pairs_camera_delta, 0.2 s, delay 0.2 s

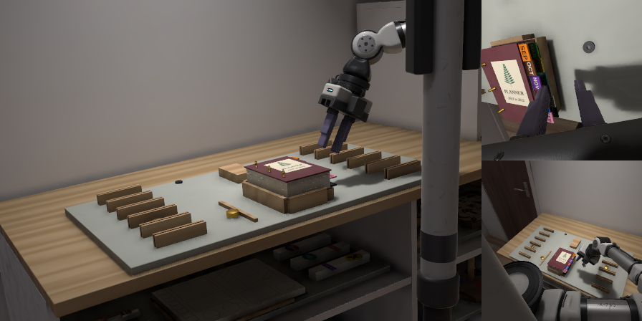R 193 -34 1301, -35 93 5, 76 26 59, 32. Base. Camera 418, -8 -96 -26

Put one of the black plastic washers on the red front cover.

position x=-6 y=+4 z=+29 rotation rx=+7.8 ry=-0.2 rz=-17.0 | base forward=+0 left=+0 turn_left=+0.0
